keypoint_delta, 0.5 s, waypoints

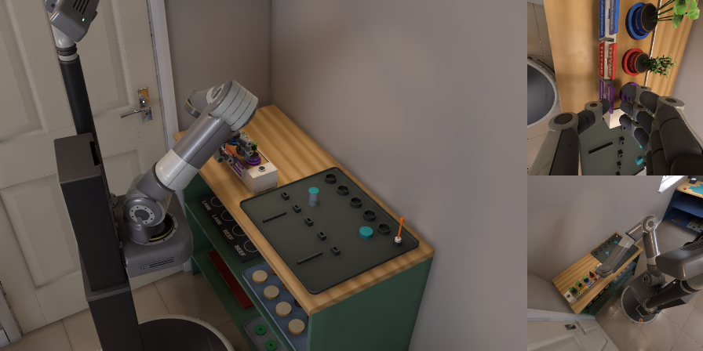R -94 1185 1596, 39 89 23, 77 -45 45, 16, tips 0 -21 176, 30 19 178, 0 19 178, -30 19 178. Base. Camera 1309, 0 62 78, 100 0 0

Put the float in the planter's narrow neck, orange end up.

R522410484487505492489509493t500500500i500500500m500500500r500500500 B500500500
